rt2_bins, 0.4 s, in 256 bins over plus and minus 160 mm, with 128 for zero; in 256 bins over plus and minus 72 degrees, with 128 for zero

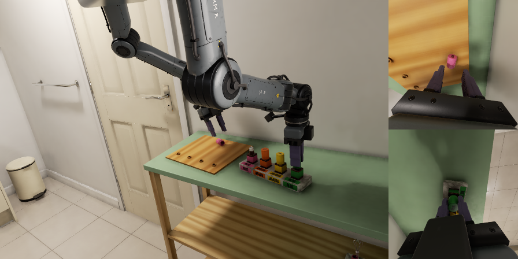R 388 -131 89, 0 0 -100, -89 -45 0, 24. L 381 293 73, 14 -27 -95, 98 -7 17, 43. Base. Camera -231 -683 538, 42 83 -36, 86 -50 -14

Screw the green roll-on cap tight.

0 128 128 128 128 128 93 152 128 128 128 128 128 128 139 128 128 128
